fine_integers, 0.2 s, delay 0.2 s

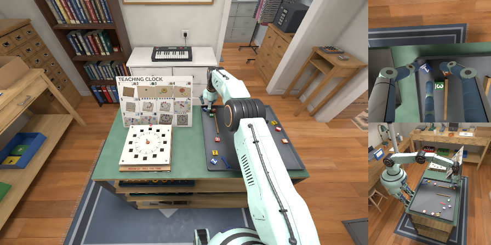R 737 57 59, 17 1 -99, -52 -85 -10, 47, tips 0 -32 147, 27 16 146, -27 16 146. Base. Head 0 50. Camera 47 210 702, 64 0 -77, 0 -100 0
73656,5662,5883,-29546,8472,-2494,4723,0,-3198,14678,2723,1577,14641,-2719,1572,14617,0,0,0,4,8729

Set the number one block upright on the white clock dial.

73611,5720,5595,-29546,8453,-2523,4309,0,-2798,14678,2439,1397,14639,-2420,1372,14617,-1,-1,0,16,8731
